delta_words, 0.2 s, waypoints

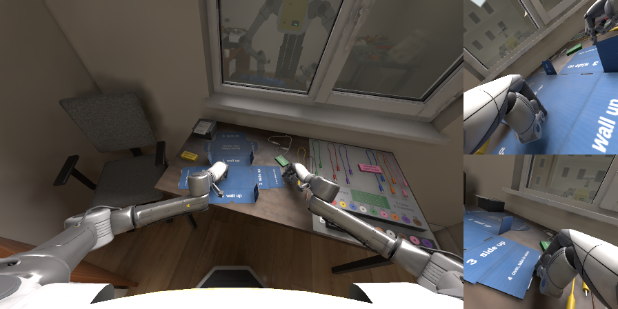R 271 692 463, -37 89 28, 0 -30 95, 0, tips 22 48 87, 19 51 134, 7 47 81, -11 43 72. L -35 691 457, 14 95 27, -45 30 -84, 0, tips 23 -48 87, 19 -51 134, 7 -47 81, -11 -44 71. Base. Head 0 49. Camera 706, 0 75 66, 100 0 0

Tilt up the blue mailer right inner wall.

R left 4 up 8 away 1 ccw 1 tipleft 3t500500500i499503501m500500500r500500500 L down 7 near 1 tipaway 0t500500500i499497501m500500501r500500500 B500500500 E500500
